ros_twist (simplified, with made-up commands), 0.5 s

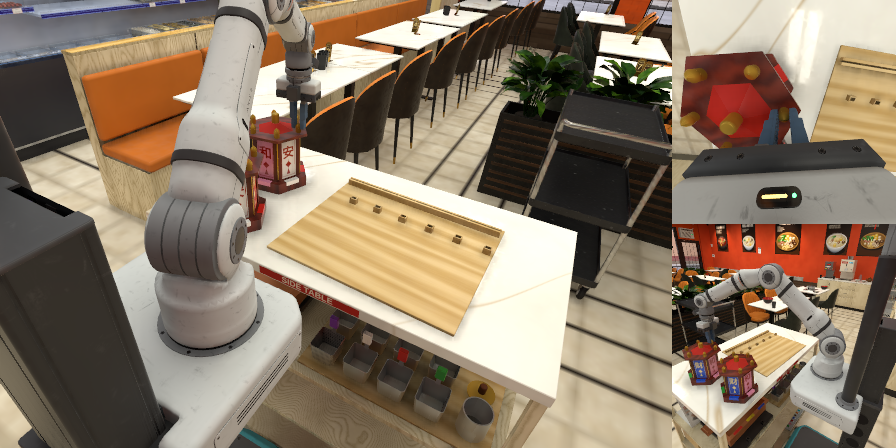R 663 222 1091, 1 0 -100, 17 -99 0, 15. Base. Camera -255 -366 1528, 73 36 -58, 48 -88 6

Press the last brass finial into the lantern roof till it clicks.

twist: {linear: {x: 0.000, y: -0.001, z: -0.008}, angular: {x: 0.00, y: 0.00, z: 0.00}}
gripper: {position: 0.007}
cmd_vel: {linear: {x: 0.000, y: 0.000}, angular: {z: 0.000}}
